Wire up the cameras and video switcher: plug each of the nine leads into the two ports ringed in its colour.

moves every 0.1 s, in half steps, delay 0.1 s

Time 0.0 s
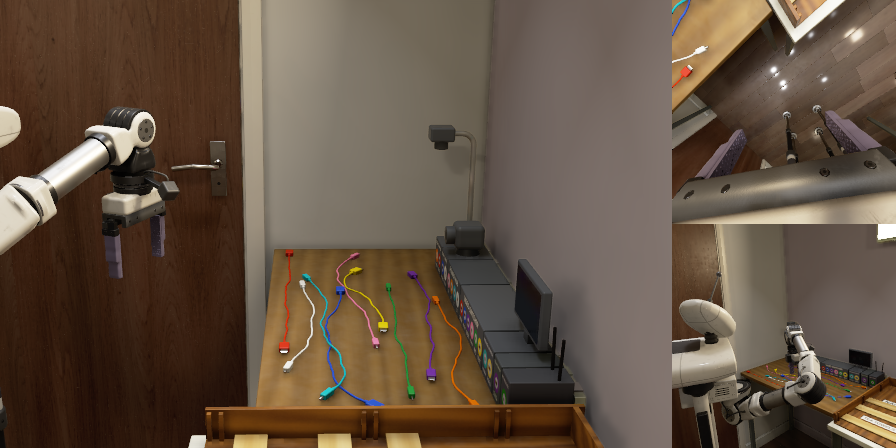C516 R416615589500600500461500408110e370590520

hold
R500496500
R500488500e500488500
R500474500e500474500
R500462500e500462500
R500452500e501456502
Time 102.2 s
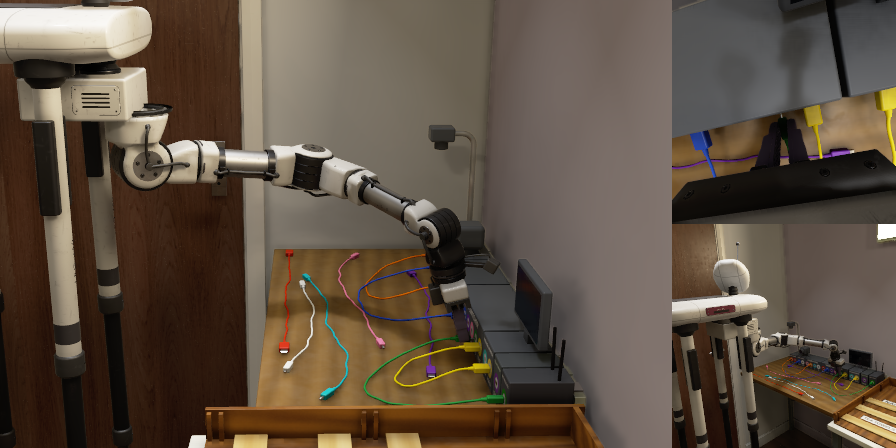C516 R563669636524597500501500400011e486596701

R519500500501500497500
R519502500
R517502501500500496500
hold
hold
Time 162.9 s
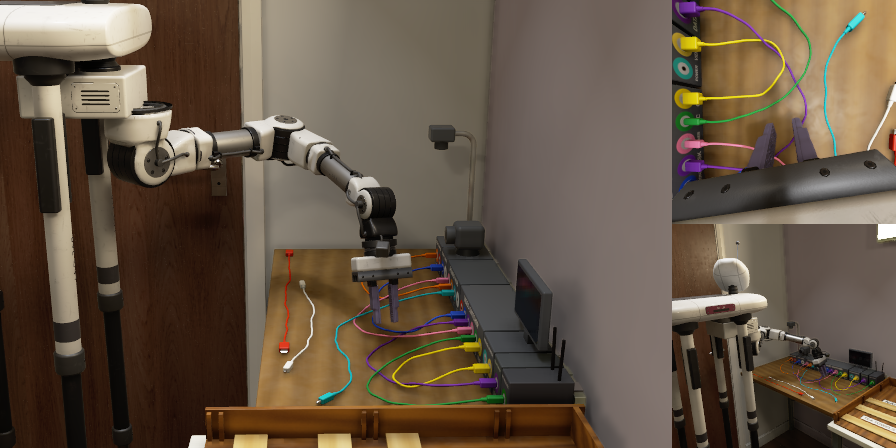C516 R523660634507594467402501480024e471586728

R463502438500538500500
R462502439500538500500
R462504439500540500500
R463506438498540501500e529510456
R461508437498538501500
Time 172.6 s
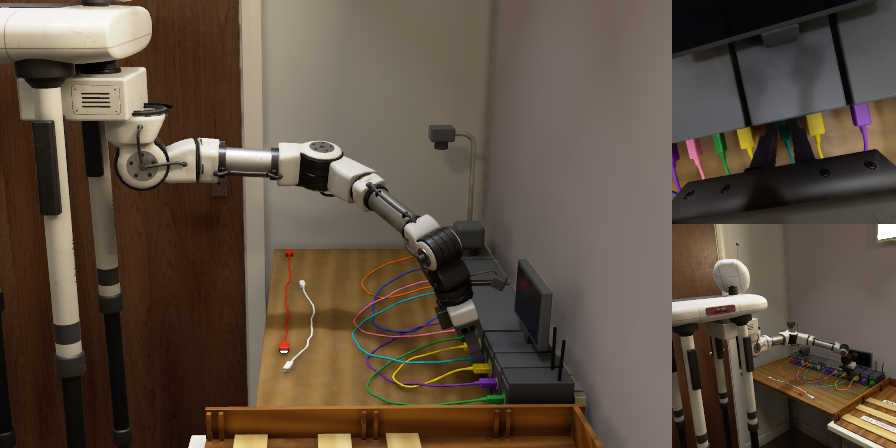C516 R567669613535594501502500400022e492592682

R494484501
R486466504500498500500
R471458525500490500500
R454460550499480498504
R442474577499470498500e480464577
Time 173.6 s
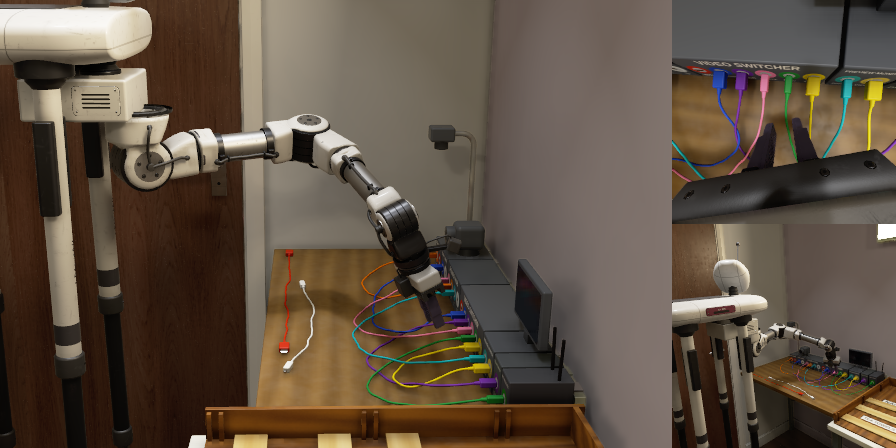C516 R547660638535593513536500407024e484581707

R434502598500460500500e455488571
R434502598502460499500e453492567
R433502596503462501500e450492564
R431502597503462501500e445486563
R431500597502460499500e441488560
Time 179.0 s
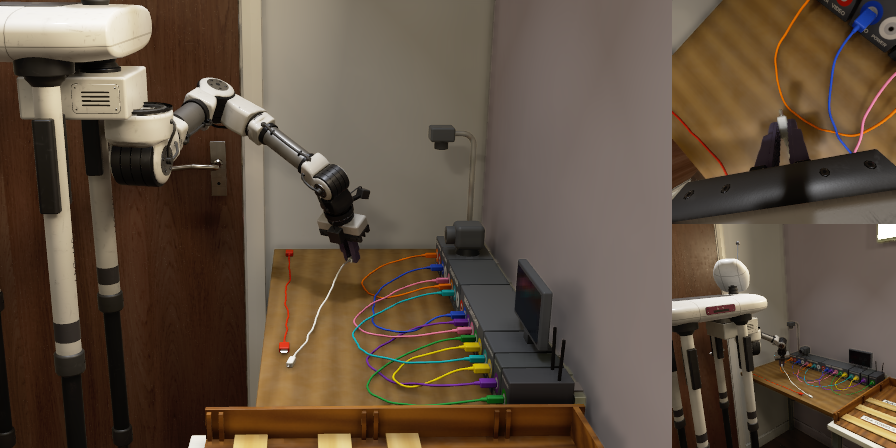C516 R513661733525590535582500443012e427568754

R558498499502538499500
R557500500500540500500e518504496
R556502498500540500500e520504494
R556502498500540500500e520506494
R557502497500540500500e520510494
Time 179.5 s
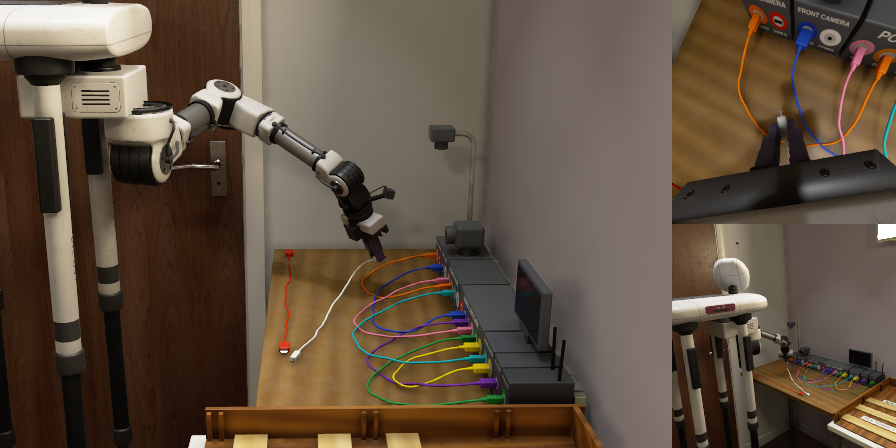C516 R528660733536590525557501418012e432569753

R557500497499540498500e520512494
R556502498499540498500e520514494
R556504498500540500500
R556508498500538500500
R559518496500534500500
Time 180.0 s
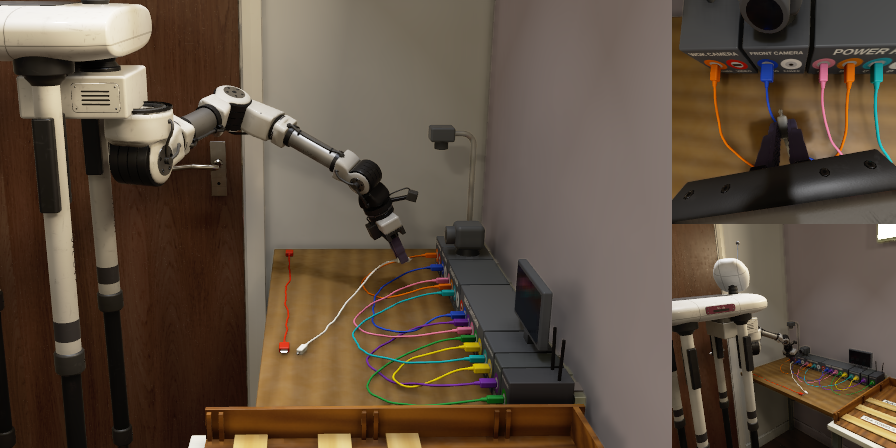C516 R543661732542590510523500403012e438573751

R558528499502530499500
R549532500502520499500
R535530499e533526484
R521518499
R510506501
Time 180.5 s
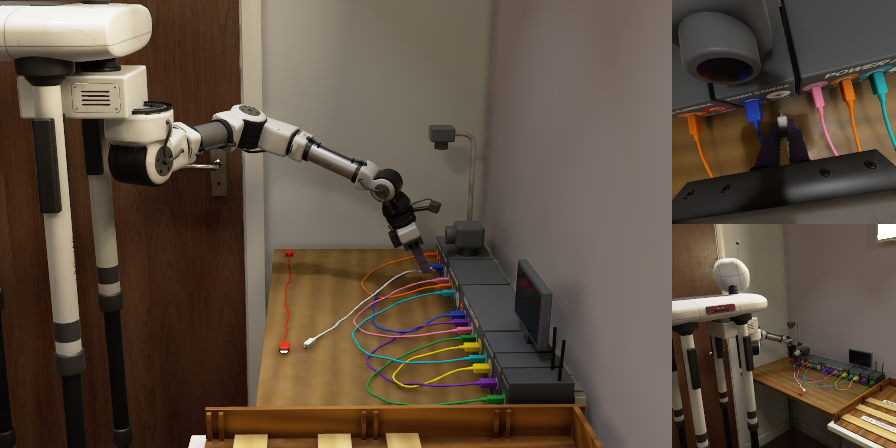C516 R556667731543590501502500400012e447583747

hold
hold
R500502500
hold
hold
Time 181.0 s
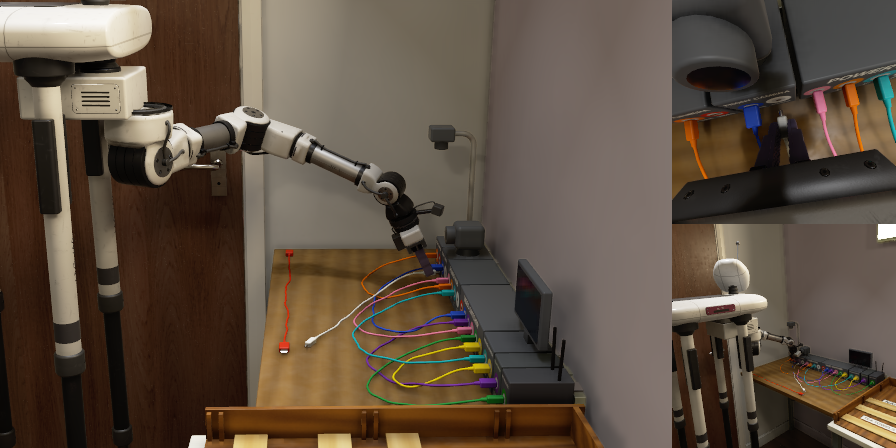C516 R558669731544590501502500400012e448584746

hold
R507500500
R512502500499502503500
R514504500
R513502501500500500500
R512498500
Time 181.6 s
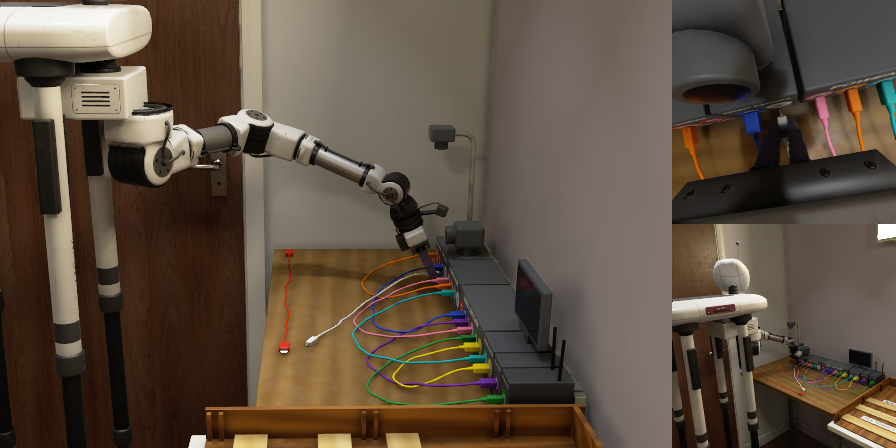C516 R560670732542591501501500400012e450585745

R512498500
R513500501
R514500500
R522502501500500496500
R524504501501500494500
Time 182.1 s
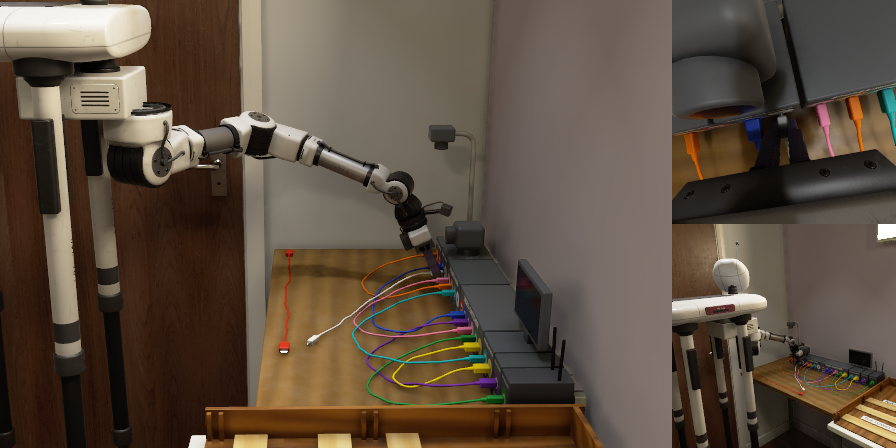C516 R563669731542591500502500400012e452586744

R520504502501500494500
hold
hold
R507502500501500497500
R500500500500500500510
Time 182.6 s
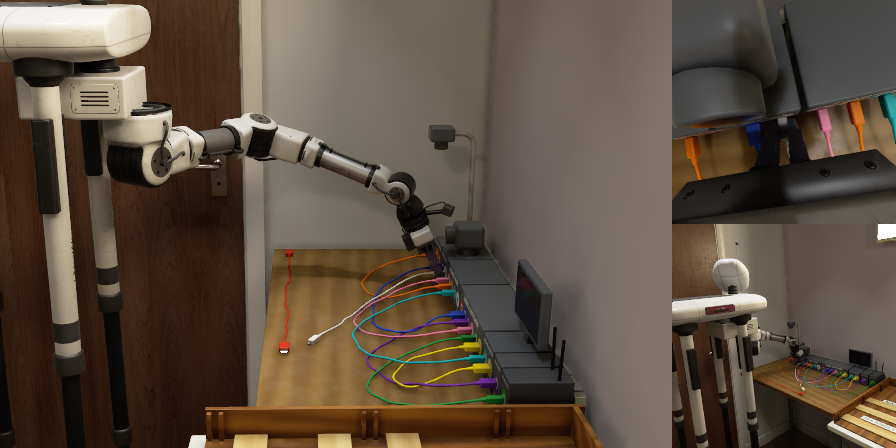C516 R564669731543590501502500400012e453587743

R500500500501500502508
R500500500e503494498
Re503490498
hold
hold
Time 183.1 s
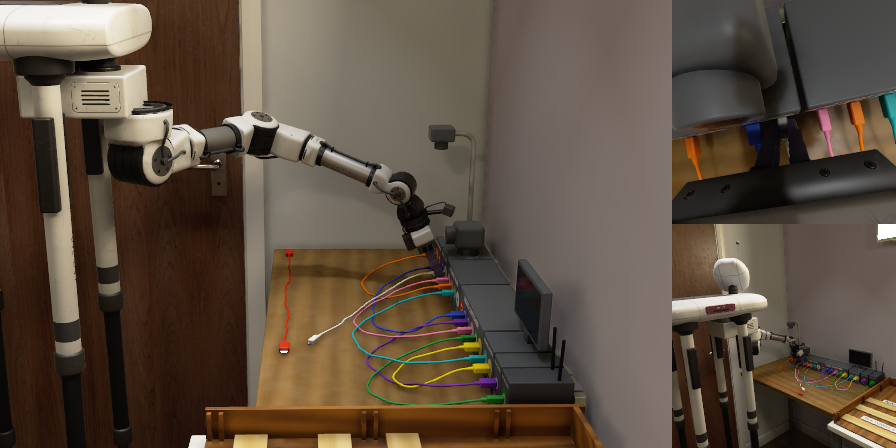C516 R564669731542591501502500400012e454586743

hold
hold
R498496501
R493484500
R486468497500502500500
R472460482500512500500
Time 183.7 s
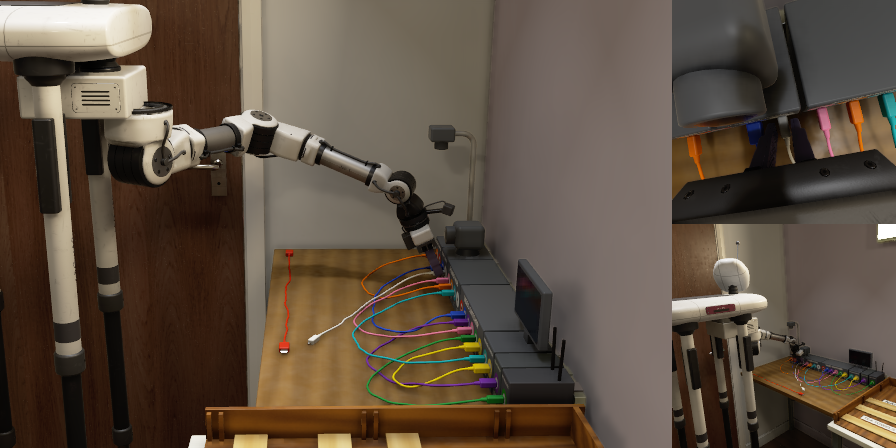C516 R563668731543591501502500400020e453585744

R460460466500522500504
R455476455498532501500
R455490448499538503500e472492515
R456500445499538503500e477498512
R456498445501538502500e479500511
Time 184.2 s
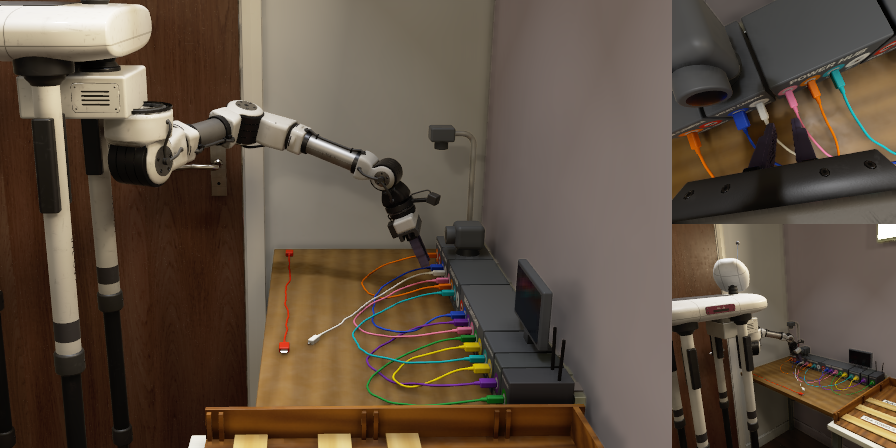C516 R553660723541591492480500402024e444580749

R454500446501540502500e474502511
R454500446499540503500e482504509
R455500443499538503500e484508508
R456498445501538502500e487502506
R454502446501538502500e489506505
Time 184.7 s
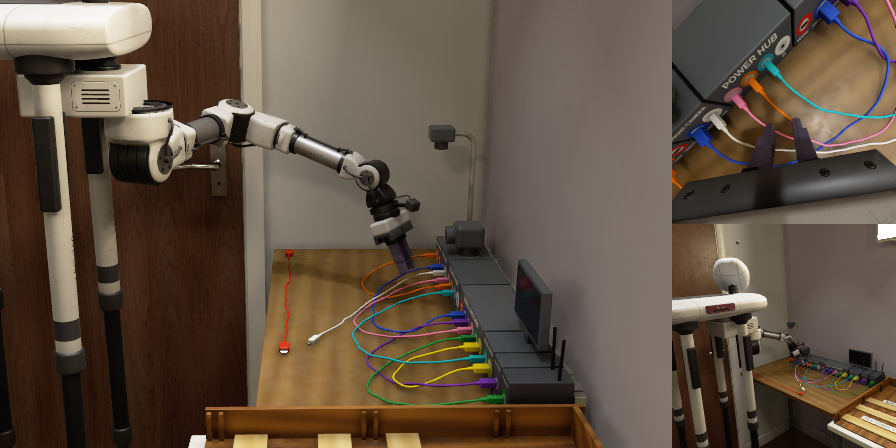C516 R542660710535591480450500413024e439580751

R454500446501538502500e489504505
R453502444499540503500e489504505
R453500447499540503500
R454500449501538502500
R454500446501538502500
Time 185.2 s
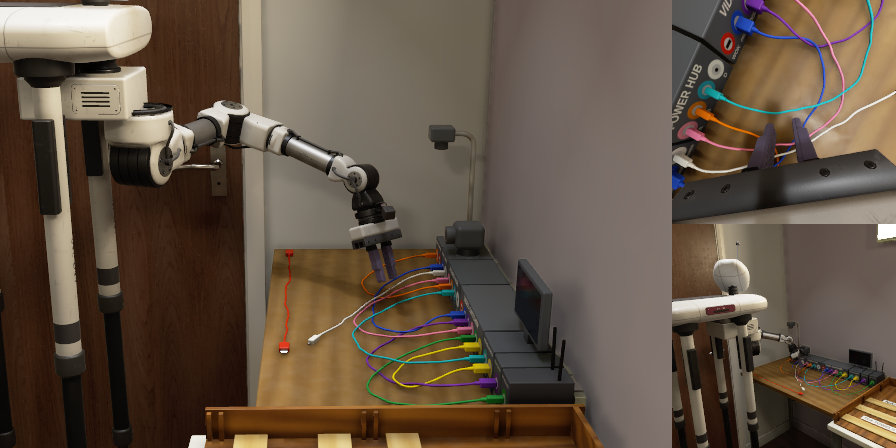C516 R528660694524592469421500439024e436581752

R453502447501538502500
R454502446501538502500e508500497
R453502447501540502500e510500496
R453502447501540502500e513498494
R452506450501538502500
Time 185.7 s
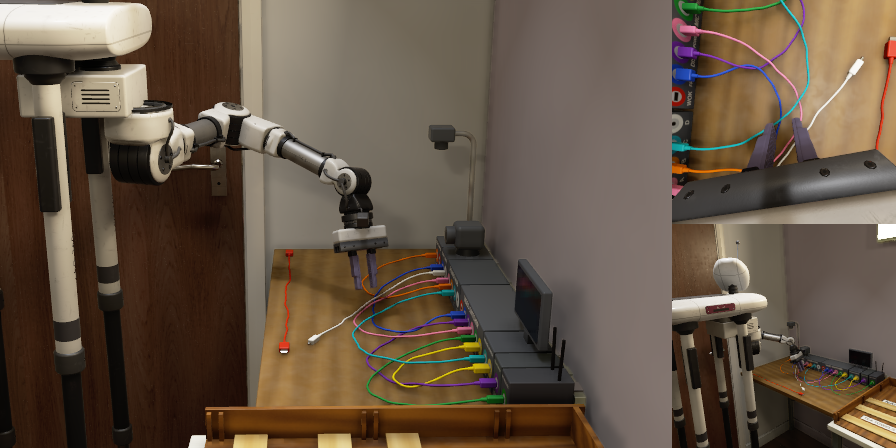C516 R516660680511593464404500471024e437582752

R454504449500538500500
R454506449502538499500
R454510449503538501500
R454512449501538502500e528506487
R454514449501540502500e531506485
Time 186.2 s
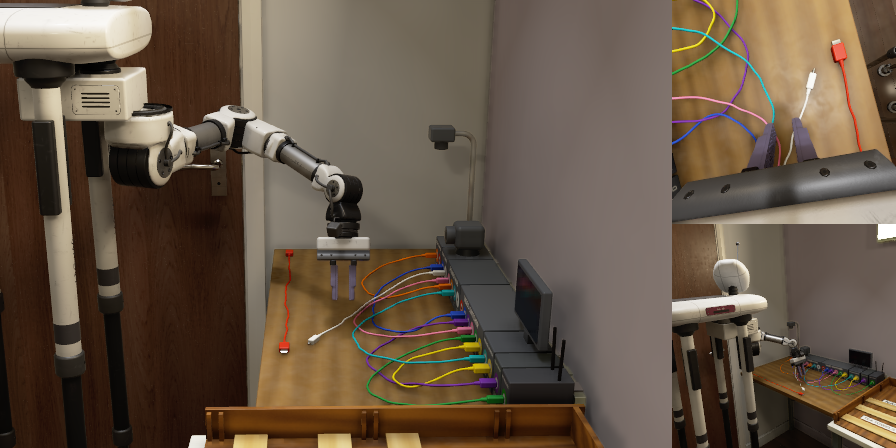C516 R504661668500593464400501502024e441584750

R453516452502538499500e533504482
R456518452502538499500e531508485
R464514461500532500500e528506485
R472512470500522500500e523506488
R485506483500512500500e512504493
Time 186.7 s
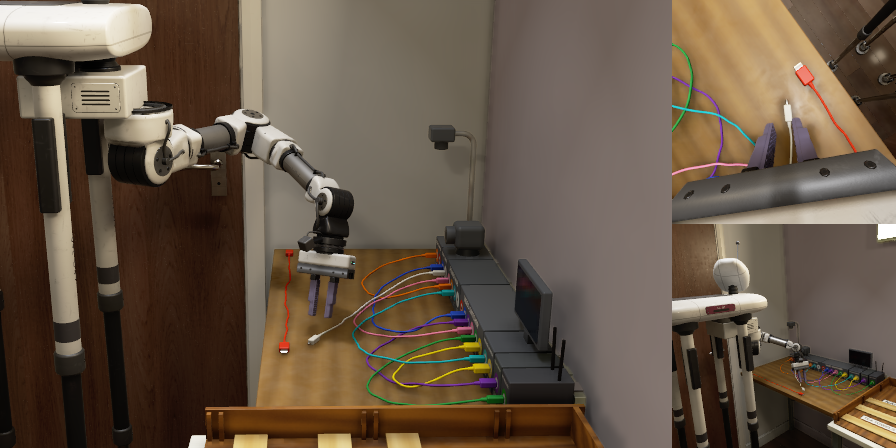C516 R491665655486594467408500539024e449585746

Re503504498
hold
hold
hold
R499514498500502500500
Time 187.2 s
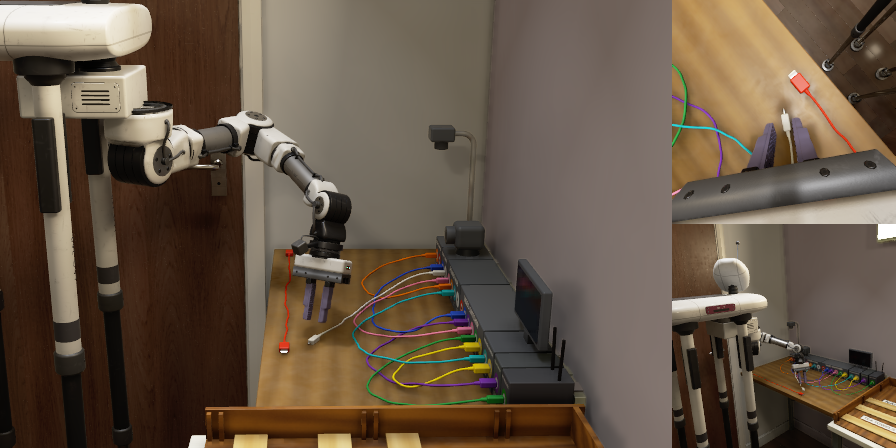C516 R489666653485594468410500544024e451586745

R495530496500506500500
R495544496500506500500
R498548497500504500500
R499540498
R500528500e505506497
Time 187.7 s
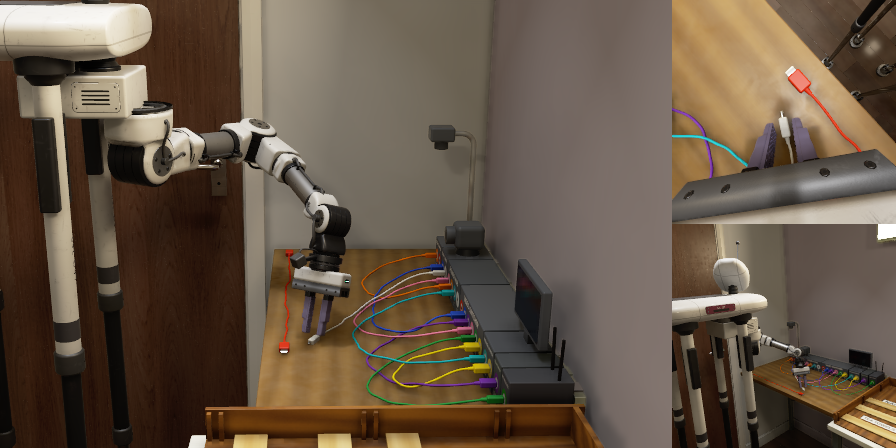C516 R488674652483593469412500547024e452591744

R500514500e505498497
Re503498498
R501506502502500499476
hold
R501506502500500500500
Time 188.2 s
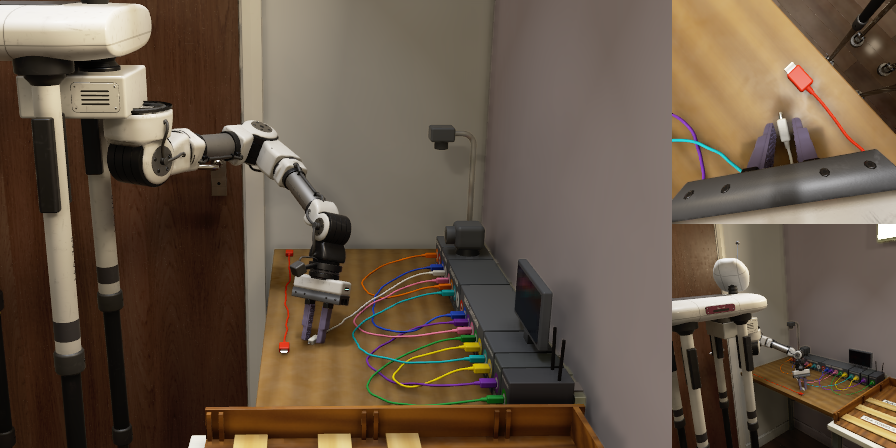C516 R488677652484594469412500547024e453592743

hold
hold
hold
hold
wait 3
R502490499
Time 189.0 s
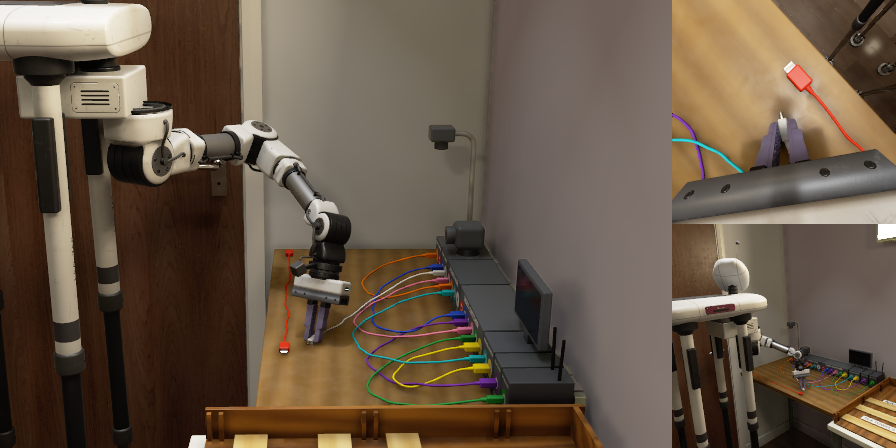C516 R488677652483594469412500547012e453592743

R504470502500496500500
R510452512500486500500
R517446527500476500500
R524456535500468500500
R528472537500462500500
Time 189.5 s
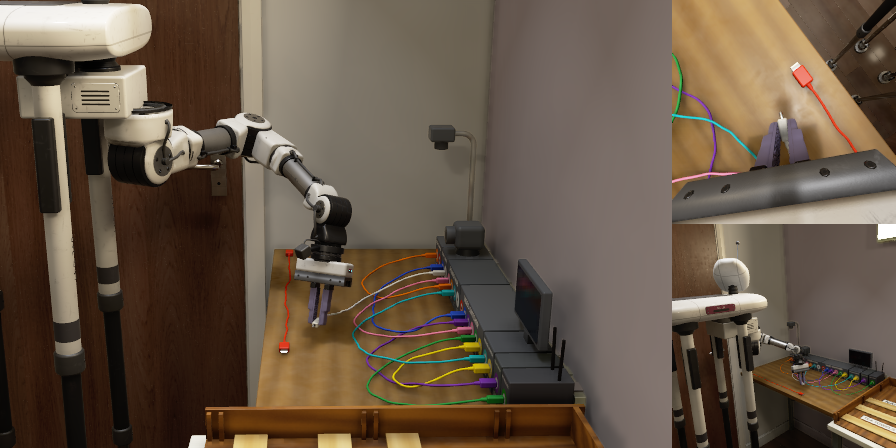C516 R491668656488594467407500536012e449587746

R531484537500462500500e468480517
R531486537500462500500
R532488536500462500500
R536490534500462500500
R536490534500462500500
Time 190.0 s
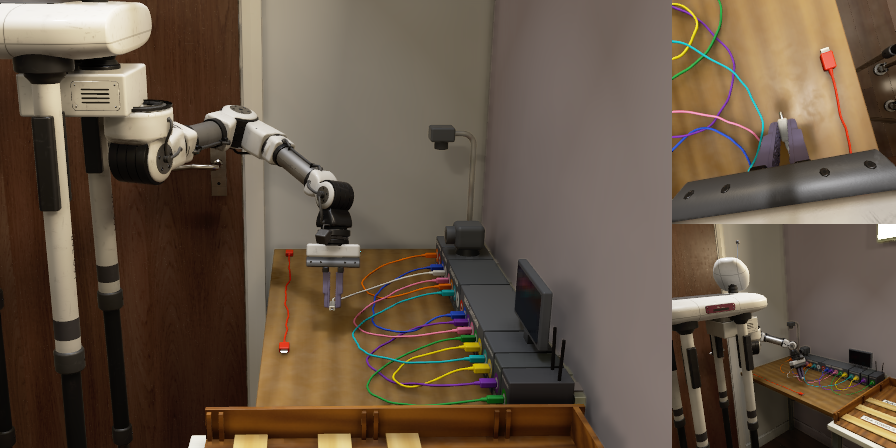C516 R499663665499594465400500501012e441583750

R536490532500462500500e485484507
R537492529502460499500
R538494526502462499500
R541494524499462498500
R544494525500462500500
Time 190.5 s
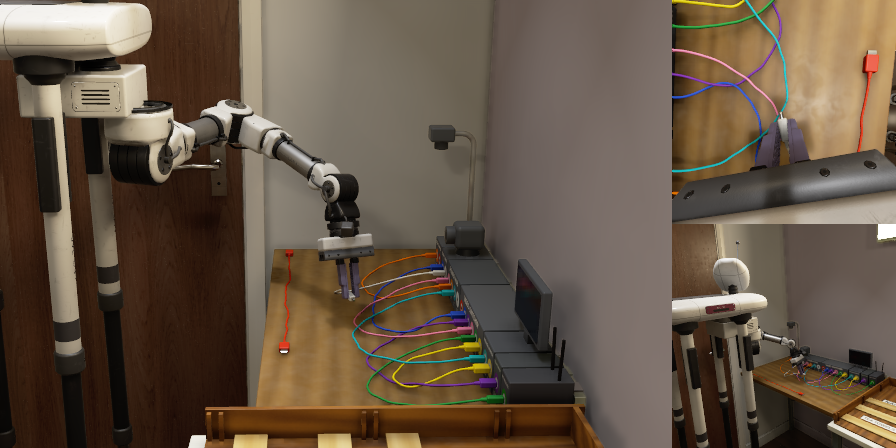C516 R509661673512594467406500467012e438580751

R544496522500462500500e510488496
R545496519500462500500
R545498519500462500500
R547500518500462500500
R548500517501462497500
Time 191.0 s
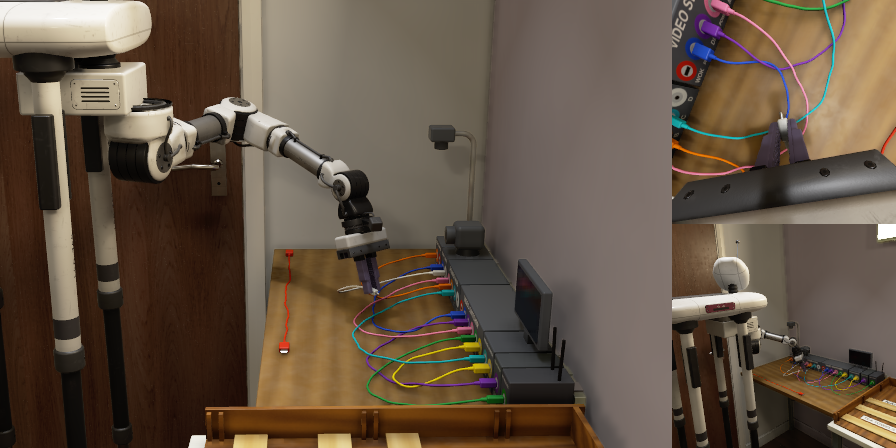C516 R521660678522594473423500436012e441579750

R549500514501460497500e523494488
R547500515500462500500e526492486
R548500517500462500500e531492481
R548502517500462500500
R547502515500462500500
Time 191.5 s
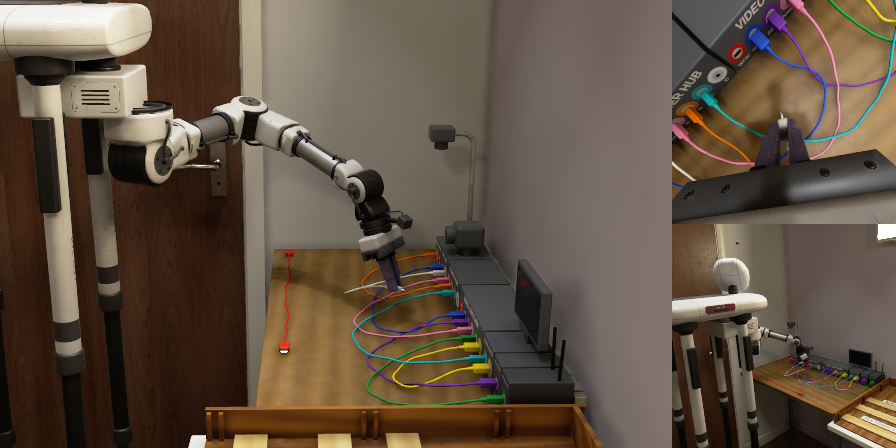C516 R534661682531594483450500413012e448578747

R547500515500462500500
R546504516500460500500
R546506516500460500500
R547508515502462499500e535504476
R552518515502466499500e542506469
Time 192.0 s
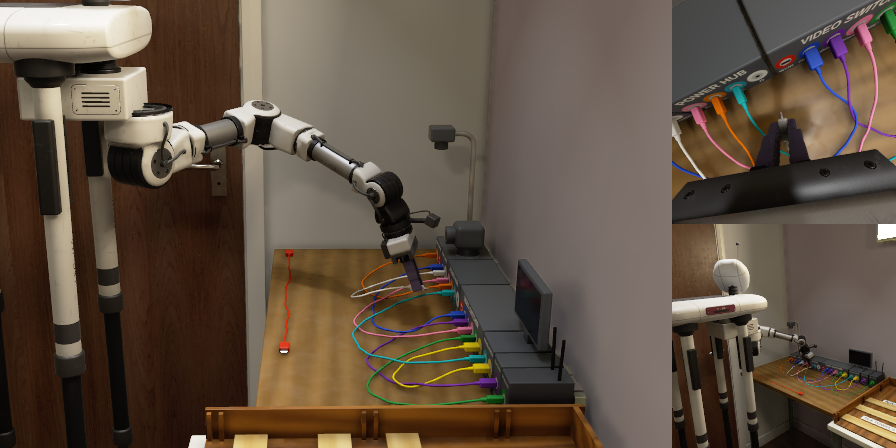C516 R547662686534594494484500401012e456579741

R555528513499472498500
R546534506499482498500
R534530505
R518518503
R510506501
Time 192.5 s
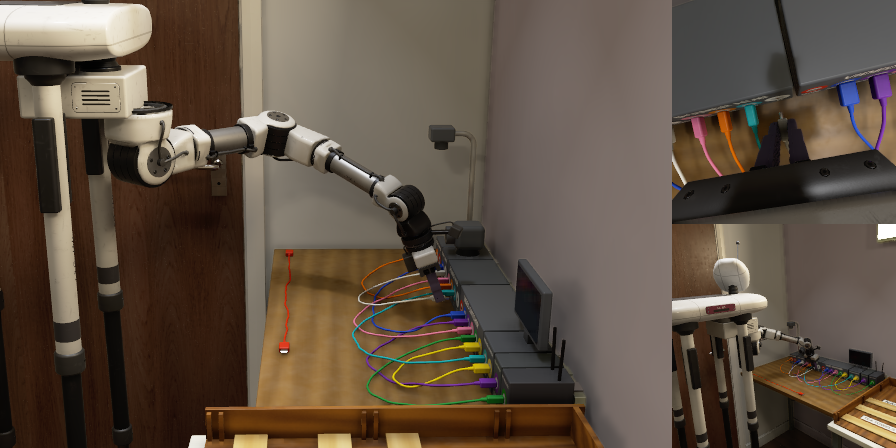C516 R559669688535594501502500400012e464584734

hold
hold
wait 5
R507500500501498502500
R513500501
R514500500
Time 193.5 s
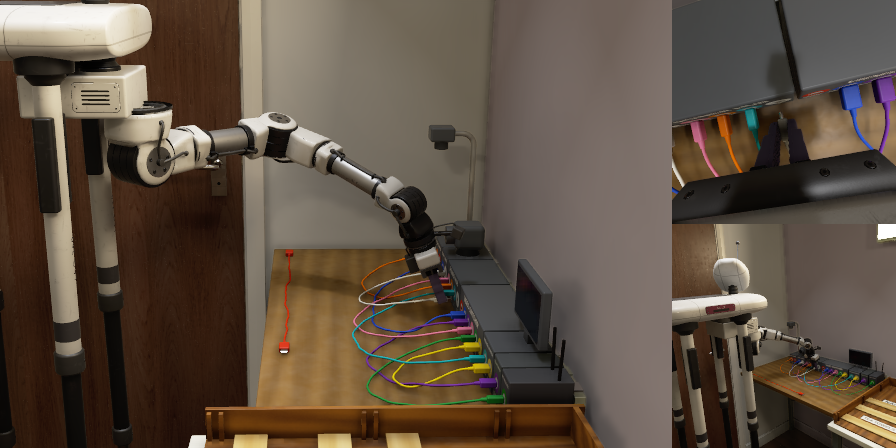C516 R559669688535594501502500400012e466585733

R513500501
R512500500
R512500500
R513500501
R514500500
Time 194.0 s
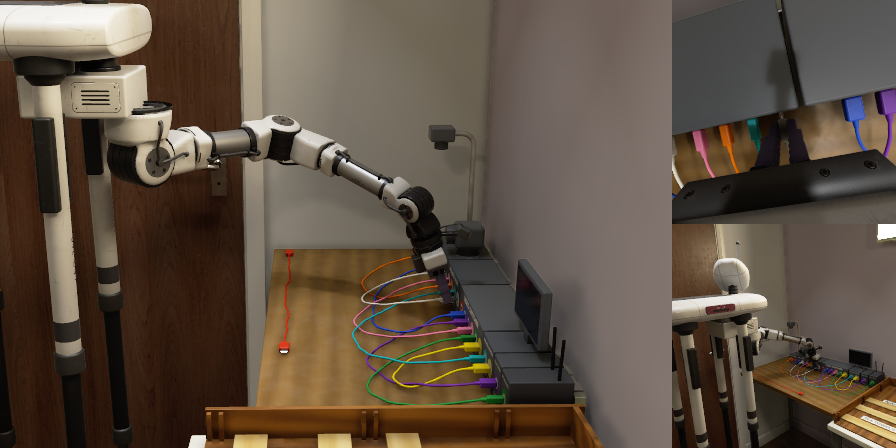C516 R563669688535594501502500400012e468586731

R520502502500500496500e510498494
R524502501
R520502502500500496500
hold
R515502502
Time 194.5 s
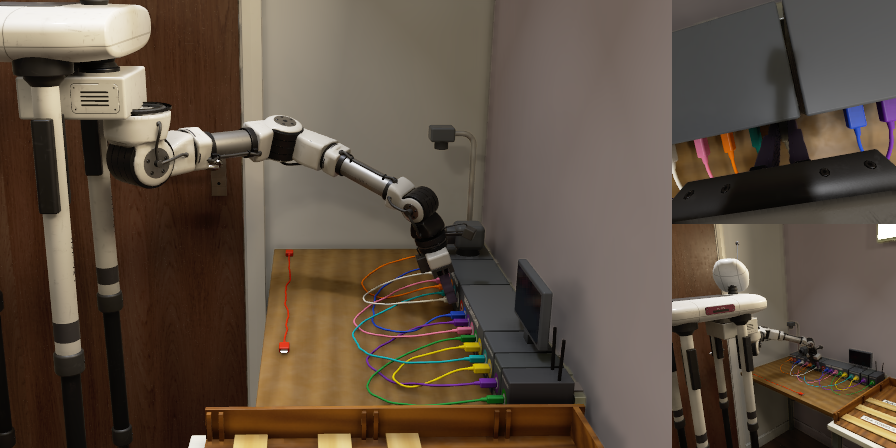C516 R565669688534594501502500400012e469586730

hold
hold
R507500500501500497500
R501500502500500500510
R500500500500500500508
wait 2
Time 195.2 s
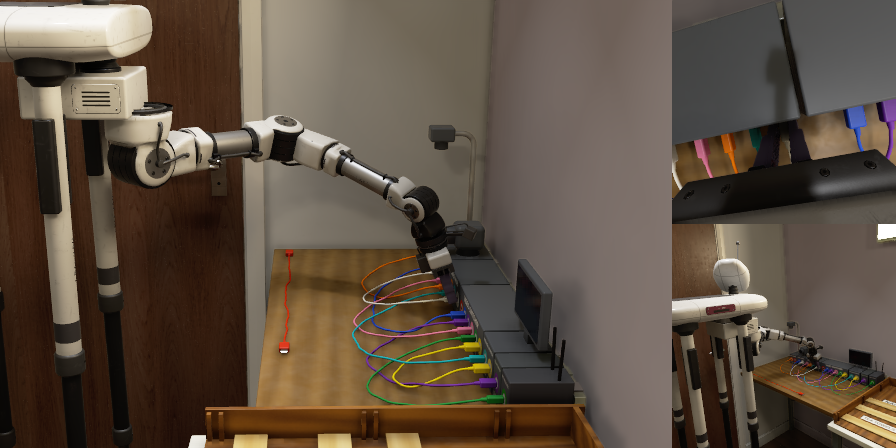C516 R565669688534594501502500400021e469586730

R498498501
R496484500
R487468499
R468458487500510500500
R450458477500520500512e467468530
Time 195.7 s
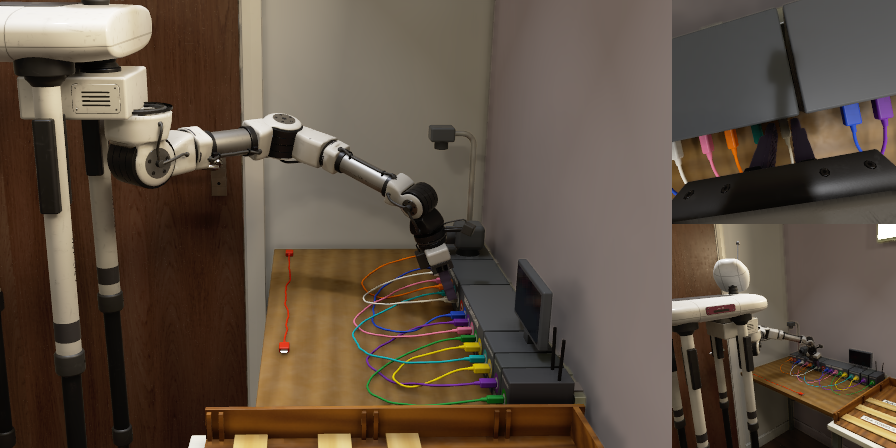C516 R565667688535594501502500400020e468584731

R436474469500528500500e462474533
R430490464500534500500e464480530
R428500460500538500500e463490531
R427500459498538501500e465492527
R425500460498538501500e469492522
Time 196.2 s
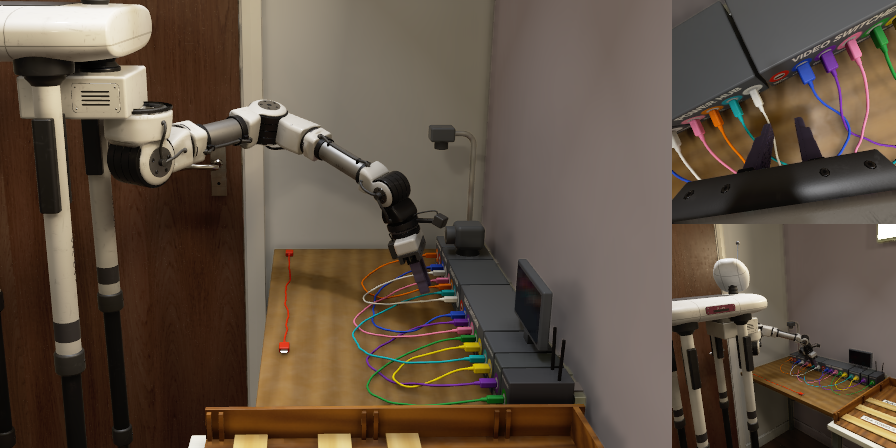C516 R549660681534594493480501402030e459578739

R425502460501538502500
R427498459501538502500
R425500460498536501500
R426500461498536501500e477494512
R426502461500538500500e480490510
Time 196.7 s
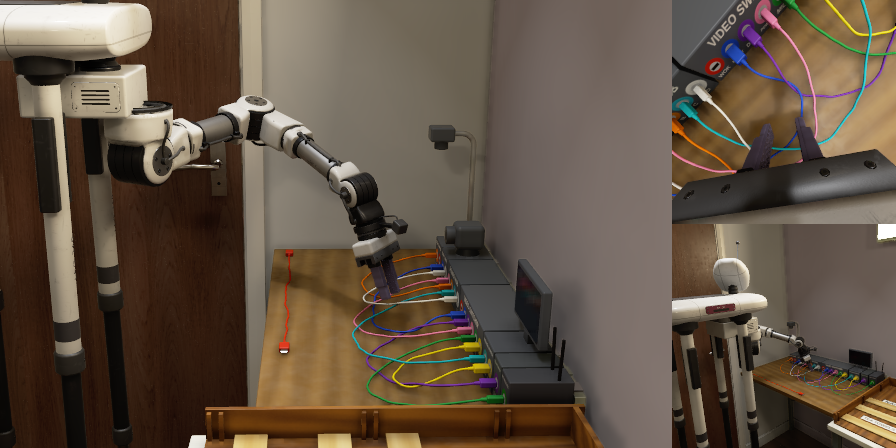C516 R527660670529594481445500417032e451577745

R425502460500538500500e482492509
R425500460500538500500
R425502460501538502500
R426502461499538503500
R426506461498536501500e492496505
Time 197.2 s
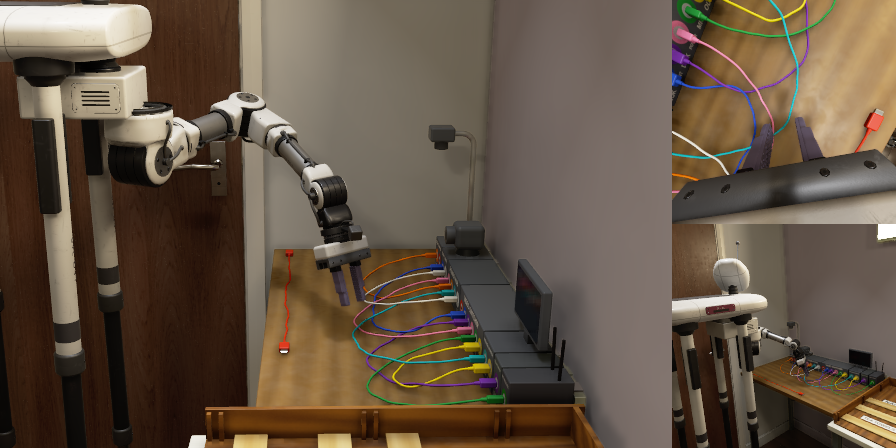C516 R507660660521594472420501441032e446575747

R424510462500536500500
R423514461500538500500
R423516461500538500500
R427518463500536500500
R431520465499534503500e518504491
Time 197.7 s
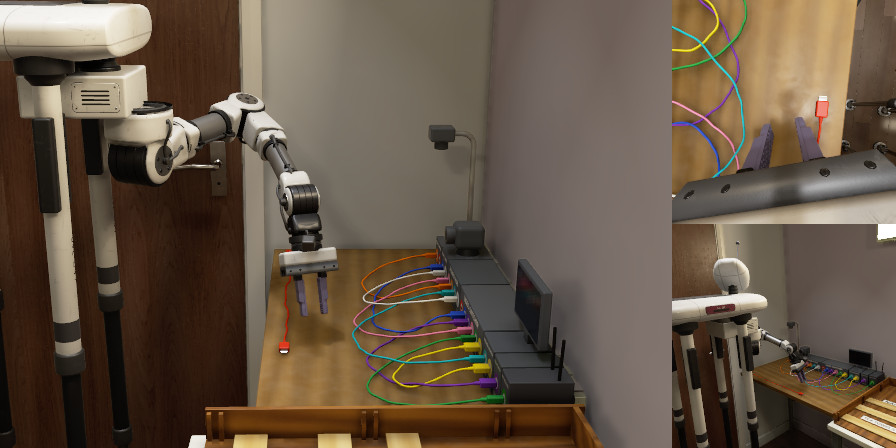C516 R487663650511594467404501471032e446576748

R444516471499528503500e518502491
R462512481500520500500
R479506489500510500500
hold
hold
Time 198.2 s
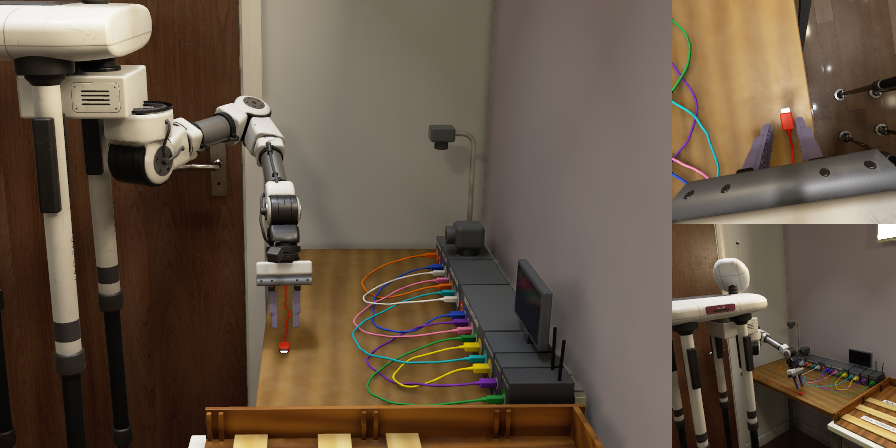C516 R474666644503594465400500493032e449578746

hold
hold
R499516498500504500500
R497530495500508500500
R496542493
R497548495500504500500
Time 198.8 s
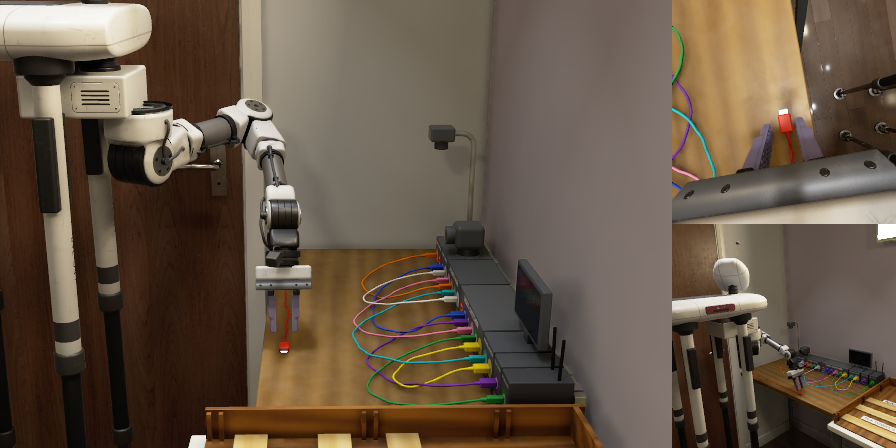C516 R474669643502594465400500495032e450580745

R499540498
R500528500
R498514501
hold
R500508500500500500469
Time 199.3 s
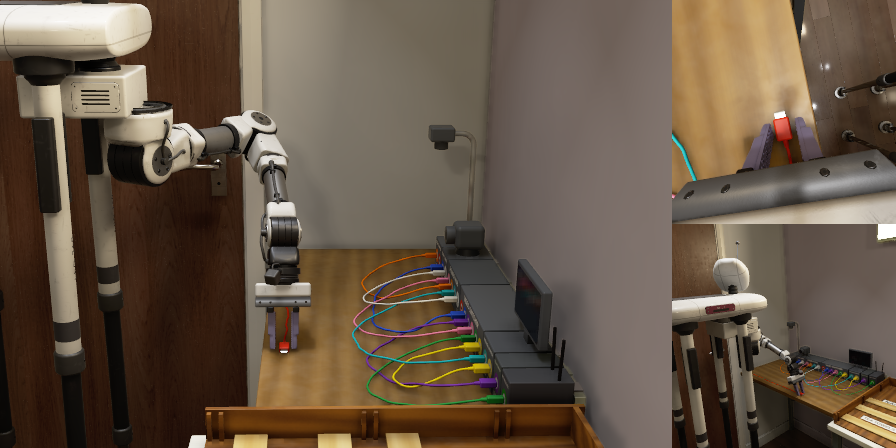C516 R474677643501594465400500497031e452586744

hold
hold
hold
hold
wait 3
R503490501
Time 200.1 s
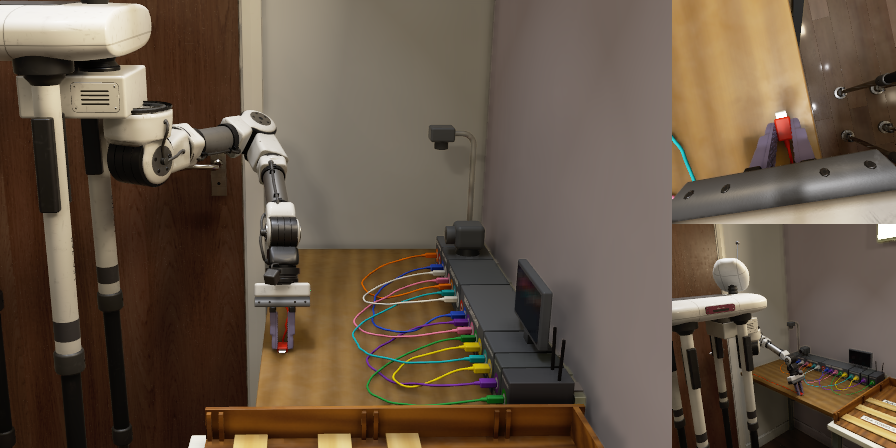C516 R473677643501593464400500498020e452586744

R507472500502498499500
R523452500500488500500
R542442502500478500500e499462498
R560452502500470500500e503472498
R570470503500466500500e508490495
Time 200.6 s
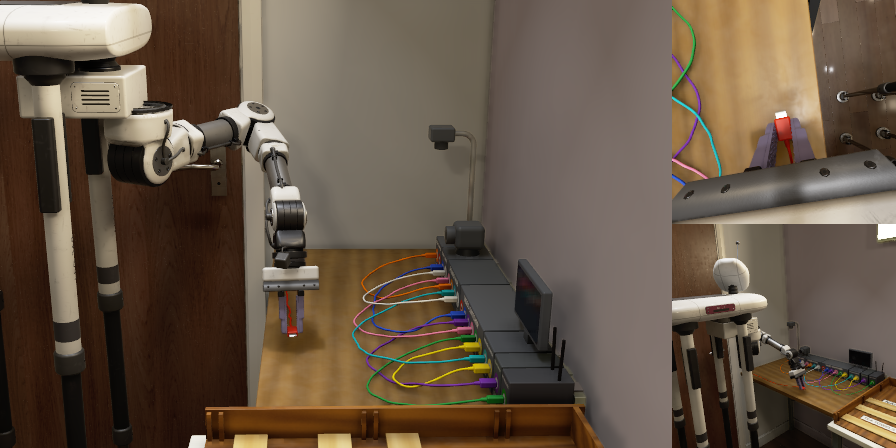C516 R480667643505594465401500487020e451581745

R573482504500464500500e514498492
R573484506500462500500e514502492
R573484511499462498500e510502494
R573486515499462498500e512500490
R571490519500464500500
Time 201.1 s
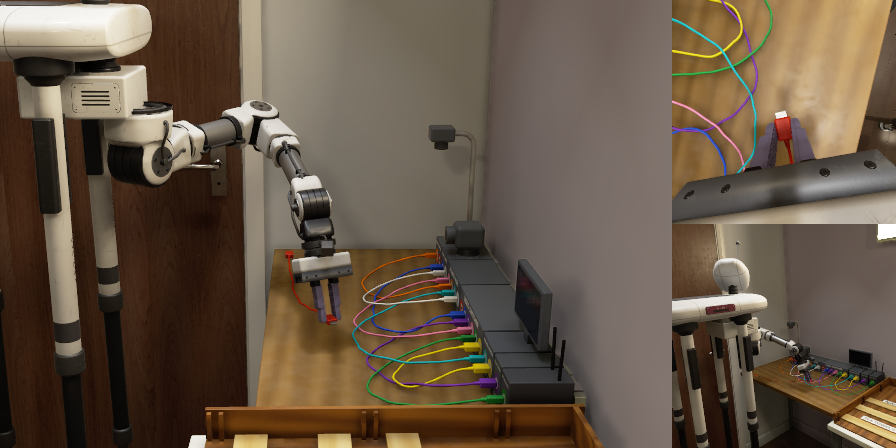C516 R499662645516594469411500454020e454580743

R569492520500464500500
R568494526499462498500
R567494529499462498500e511500491
R566496534500462500500
R566498537502462499500
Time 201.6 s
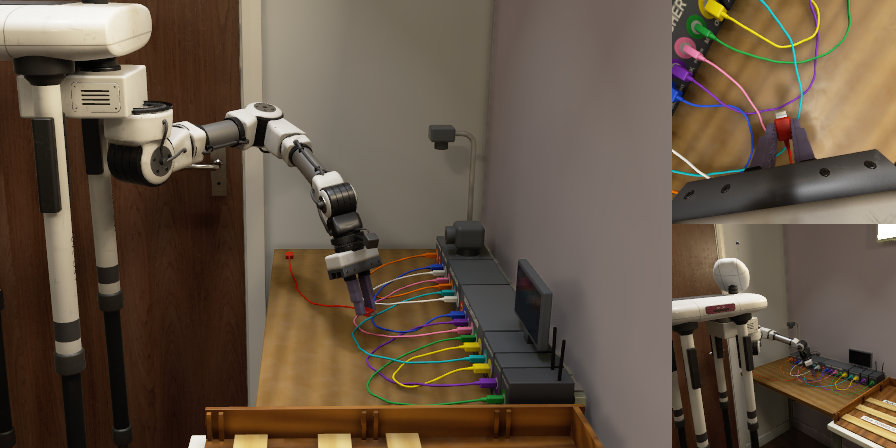C516 R517660651526593475432499427020e457580741

R564500538502462499500
R562500539500464500500
R562502542500464500500e512502490
R562502542500464500500e514500489
R560502543501462497500e514504489
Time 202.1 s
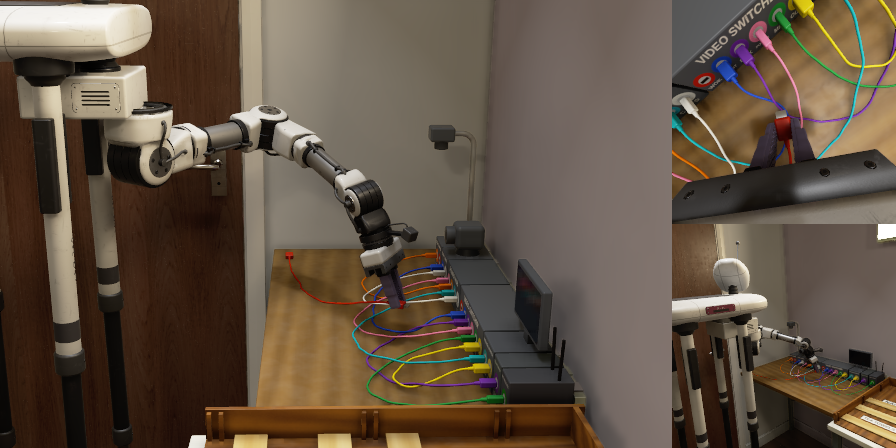C516 R534661661532594486460500408020e460582738

R558504544501462497500e514508489
R558506547500462500500e518506484
R558508547500464500500
R556518540500470500500
R555526532502476499500
